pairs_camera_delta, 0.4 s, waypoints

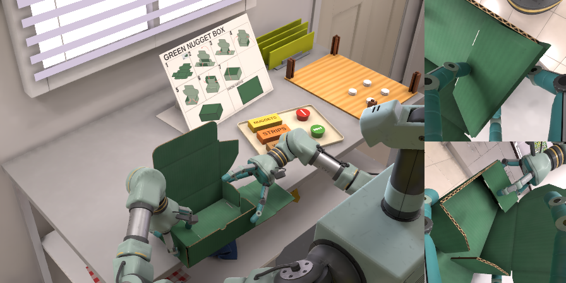R 57 146 1527, -76 59 -26, -64 -75 17, 142, tips 0 -88 143, 69 40 147, -85 53 135. L -101 250 1461, 23 64 74, 15 72 -67, 78, tips 0 47 147, 40 -23 146, -41 -23 147. Base. Camera 1164, 0 -78 -63

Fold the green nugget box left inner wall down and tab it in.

R: position x=+1 y=+3 z=-1 rotation rx=-0.2 ry=-0.1 rz=-0.1 thumb thumb_x=+0 thumb_y=+3 thumb_z=+1 index index_x=-1 index_y=-1 index_z=+0 middle middle_x=+4 middle_y=-6 middle_z=+4 | L: position x=+1 y=-4 z=-2 rotation rx=+1.8 ry=+1.7 rz=-1.9 grip=+3 thumb thumb_x=+0 thumb_y=+1 thumb_z=+0 index index_x=+1 index_y=-1 index_z=+0 middle middle_x=-1 middle_y=-2 middle_z=+0
